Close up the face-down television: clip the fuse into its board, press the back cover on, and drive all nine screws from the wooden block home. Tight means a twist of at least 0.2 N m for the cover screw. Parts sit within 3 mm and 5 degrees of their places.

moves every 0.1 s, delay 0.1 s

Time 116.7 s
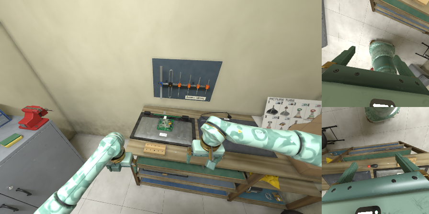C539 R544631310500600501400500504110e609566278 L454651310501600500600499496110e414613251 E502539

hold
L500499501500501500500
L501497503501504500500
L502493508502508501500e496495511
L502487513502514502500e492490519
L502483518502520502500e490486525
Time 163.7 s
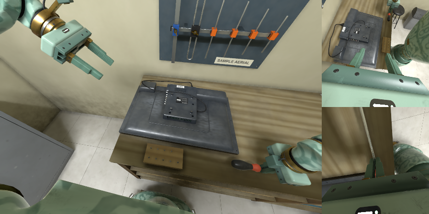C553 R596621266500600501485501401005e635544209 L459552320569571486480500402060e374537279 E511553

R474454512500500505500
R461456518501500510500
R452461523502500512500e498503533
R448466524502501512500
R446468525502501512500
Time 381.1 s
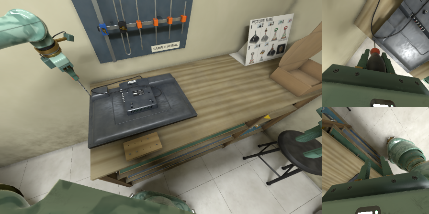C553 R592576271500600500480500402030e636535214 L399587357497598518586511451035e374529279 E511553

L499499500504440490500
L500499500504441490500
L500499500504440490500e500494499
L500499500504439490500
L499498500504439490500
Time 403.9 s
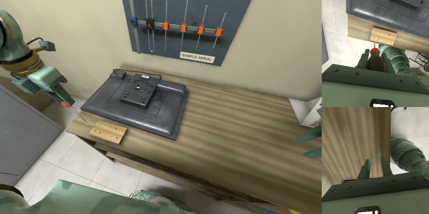C553 R591575270500600500480500402030e636535214 L421574308503600502595497470035e365533260 E511553

L499511500
L498523501
L498525500
L499518500
L499511499
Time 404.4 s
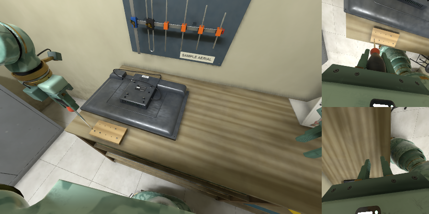C553 R592575270500600500480500402030e636535214 L420583308503600502595497470035e364534259 E511553

L500508499
L500505499
L500503500
L500502500
L500500500
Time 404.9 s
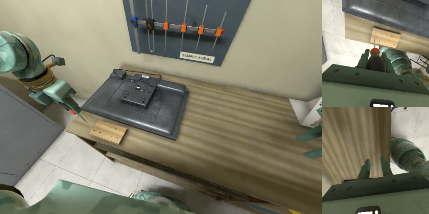C553 R591575270500600500480500402030e636535214 L420586308503600502595497470035e364535259 E511553

L500492499
L501482500
L510472501
L518469502
L515478502
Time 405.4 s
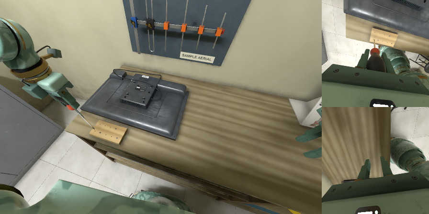C553 R592575270500600500480500402030e636535214 L424576308503600502595498470035e366532263 E511553

hold
hold
L499500499
hold
hold
L482500517500478500500
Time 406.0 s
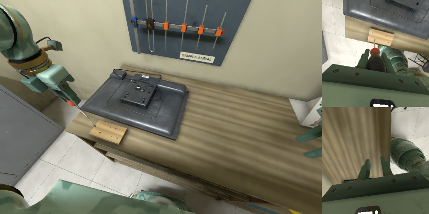C553 R591575270500600500480500402030e636535214 L425574309503600502595497470035e366530264 E511553

L464501535500455500500
L455502543500445501500
L455502543501444501500
L455502543501444501500
L455502542501445501500e505492513
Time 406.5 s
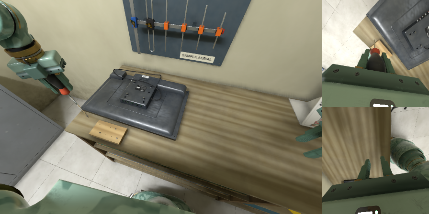C553 R591575270500600500480500402030e636535214 L407575327501600503588497548035e367531266 E511553

L455504541501444502500e508489516
Re501498500 L458505538501443502500e510489518
L471509526501443502500e508494515
L485510514502447501500e505498509
L495506504502466501500e502499503
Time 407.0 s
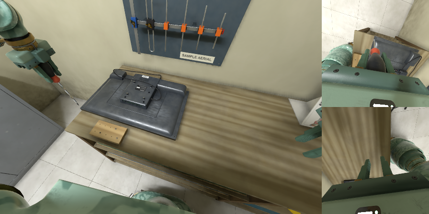C553 R592575270500600500480500402030e636534214 L388579344497600502506498600035e371527273 E511553

hold
L500499499500498500500
hold
L500499500
L501500500
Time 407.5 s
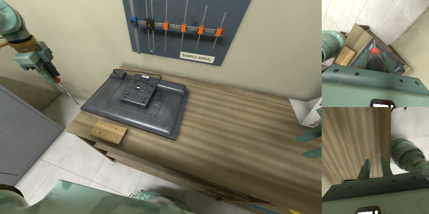C553 R592575270500600500480500402030e636534214 L388580345496600502486497599035e371527274 E511553

L504504500
L507508501
L505508500
L502506500
L500504499
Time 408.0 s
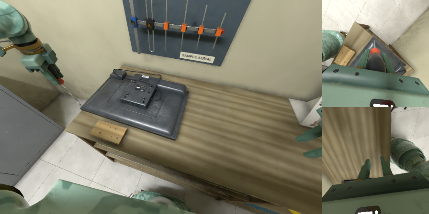C553 R592575270500600500480500402030e636534214 L390583346496600502486497599035e372527274 E511553

L500504499
L500504499
L500504500
hold
hold
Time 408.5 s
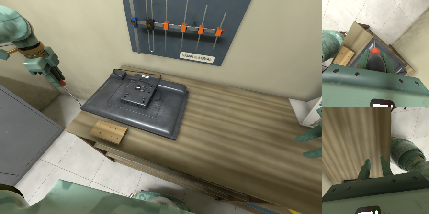C553 R592575271500600500480500402030e636534214 L390586346496600502486498599035e372528275 E511553

hold
L500502499
L500505499500504500500
L500505500500524500500
L500505500500546500500
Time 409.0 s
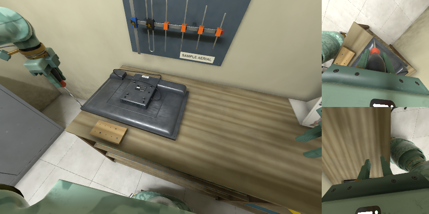C553 R591576271500600500480500402030e635534214 L390586346496600502499498600035e371529275 E511553

L500505500500558499500
L500505500500560499500
L500505500500560499500
L500505500500561499500e498501498
L500505500500561499500
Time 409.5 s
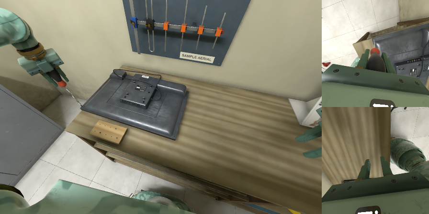C553 R591575271500600500480500402030e635534214 L390586346500600504586498550035e370530274 E511553

L501505500500561500500
L501505500500561500500
L500505499500561499500
L500505499500560499500
L500505499500560499500
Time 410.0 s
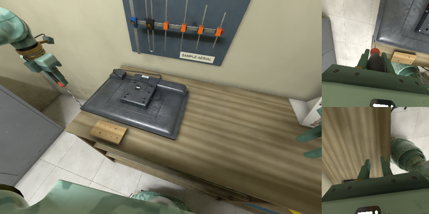C553 R591575271500600500480500402030e635534214 L390586346503600502586498449035e371531274 E511553

L500505499500561499500
L499505499500561499500e501500502
L499505499500561499500
L499505499500561500500
L500505499500561500500
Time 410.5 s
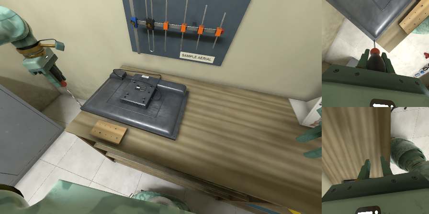C553 R591575270500600500480500402030e635534214 L390586345503600497495497400035e372532276 E511553

L499505499500561500500
L498505499500561499500
L498505499500561499500
L498505500500561500500e500501500
Re500503500 L499505500500561500500
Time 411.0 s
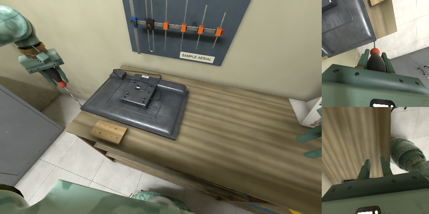C553 R591575271500600500480500402030e635534214 L390586345499600496410497457035e372534277 E511553

L499505500500561500500
L499505500500561500500
L498505501500561499500
L498505500500557499500
L499505500500537500500
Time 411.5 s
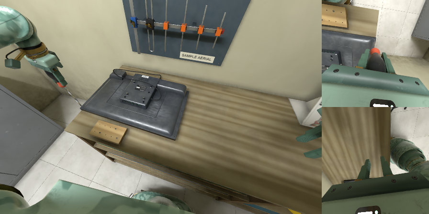C553 R591575270500600500480500402030e635535214 L389586345496600499418497557035e372535276 E511553

L499505500500516500500
hold
hold
L500500500
L500497500500497501500
